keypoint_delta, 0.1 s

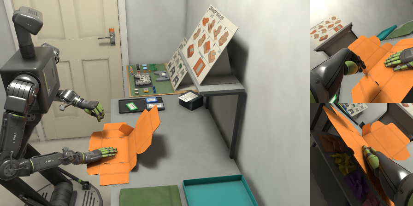R -300 1140 1253, 37 91 15, 71 -39 59, 28, tips 52 105 74, 27 144 97, 4 153 102, -17 145 97, -40 123 85. L -317 956 1410, 53 83 -19, -78 56 28, 0, tips 14 -67 113, 22 -46 123, 5 -42 120, -12 -51 122, -28 -53 110. Base. Camera 1850, -1 52 86, 100 1 0

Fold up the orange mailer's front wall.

R501513502501497495480513479t499499503i502482516m501497503r500499501l500500500 L500500500t503500500i498506496m500497502r500500500l500500500 B500500500
